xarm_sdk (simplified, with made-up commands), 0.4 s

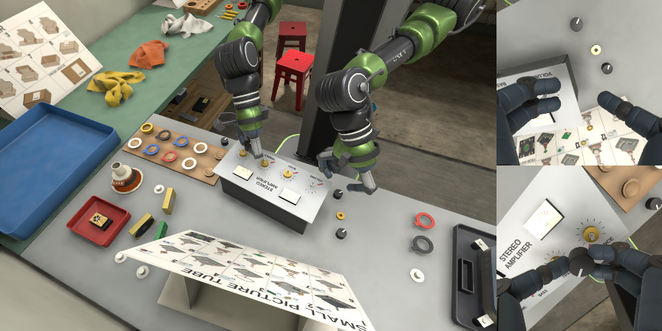R 484 -69 160, -2 -4 -100, -60 -80 5, 17, tips 0 -17 129, 12 17 130, -12 17 130. L 464 175 164, 2 -2 -100, 31 95 -1, 38, tips 0 28 130, 12 -27 130, -12 -27 130. Base. Camera 852 185 703, -48 -34 -81, -54 84 -4
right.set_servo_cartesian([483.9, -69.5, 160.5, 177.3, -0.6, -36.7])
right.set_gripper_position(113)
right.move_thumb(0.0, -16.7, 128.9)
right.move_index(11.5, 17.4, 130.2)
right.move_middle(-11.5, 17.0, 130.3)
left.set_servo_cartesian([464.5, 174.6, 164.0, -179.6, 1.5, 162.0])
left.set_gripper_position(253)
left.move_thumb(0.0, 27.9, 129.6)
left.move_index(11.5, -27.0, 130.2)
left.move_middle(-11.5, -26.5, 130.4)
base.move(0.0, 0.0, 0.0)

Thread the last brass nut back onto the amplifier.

right.set_servo_cartesian([482.7, -21.5, 159.4, 176.9, -0.1, -28.5])
right.set_gripper_position(12)
right.move_thumb(0.0, -7.3, 124.7)
right.move_index(11.5, 5.6, 122.6)
right.move_middle(-11.5, 6.9, 125.1)
left.set_servo_cartesian([458.6, 213.7, 162.2, -172.7, 9.3, 215.4])
left.set_gripper_position(254)
left.move_thumb(0.0, 27.6, 129.2)
left.move_index(11.5, -27.1, 130.2)
